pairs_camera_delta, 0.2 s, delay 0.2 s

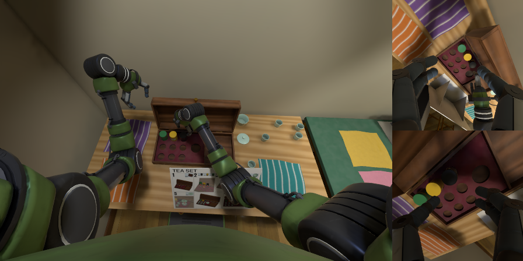R -71 -7 897, -1 49 87, 82 50 -27, 60, tips 0 -39 145, 12 38 146, -12 38 147. L -270 -145 740, 0 50 87, 68 -64 36, 67, tips 0 43 145, 12 -41 146, -12 -41 147. Base. Head 3 60. Camera 963, 0 -49 -87

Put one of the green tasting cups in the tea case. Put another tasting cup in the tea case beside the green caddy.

R: position x=+65 y=-28 z=-67 rotation rx=-0.3 ry=+0.1 rz=-0.1 grip=+1 thumb thumb_x=+0 thumb_y=+0 thumb_z=+0 index index_x=+0 index_y=+0 index_z=+0 middle middle_x=+0 middle_y=+0 middle_z=+0 | L: position x=+0 y=+0 z=+0 grip=+1 thumb thumb_x=+0 thumb_y=+1 thumb_z=+0 index index_x=+0 index_y=+0 index_z=+0 middle middle_x=+0 middle_y=-1 middle_z=+0 | base forward=+0 left=+0 turn_left=+0.0 | head pan=+0.1 tilt=+0.0
